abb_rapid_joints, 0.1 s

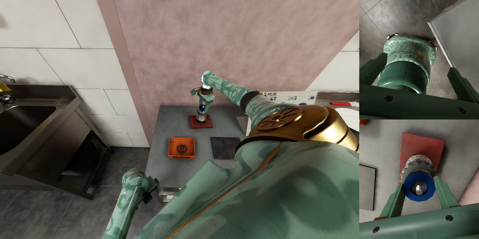R joints 37 58 -27 59 94 -103 125, 430 -593 160, 0 0 -100, 96 -28 0, 52. L joints 15 -2 -55 91 51 -122 98, 284 -28 44, 0 0 -100, 0 -100 0, 110. Torso joints 439. Base. Camera 94 -55 696, 50 -47 -73, -69 -73 0
T_ROB_R: MoveAbsJ [36.7,58.0,-27.2,58.5,94.1,-102.6,124.7], vmax, fine, tool0;
T_ROB_R: g_MoveTo 51.5;
T_ROB_L: MoveAbsJ [14.5,-1.6,-55.0,90.7,50.6,-122.1,97.9], vmax, fine, tool0;
T_ROB_L: g_MoveTo 110.0;
Set_torso [439.3];
Set_base [0.0,0.0,0.0];

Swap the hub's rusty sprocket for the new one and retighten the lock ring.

T_ROB_R: MoveAbsJ [36.9,57.9,-27.3,58.2,94.3,-102.9,125.6], vmax, fine, tool0;
T_ROB_R: g_MoveTo 41.6;
Set_base [0.1,0.0,0.0];
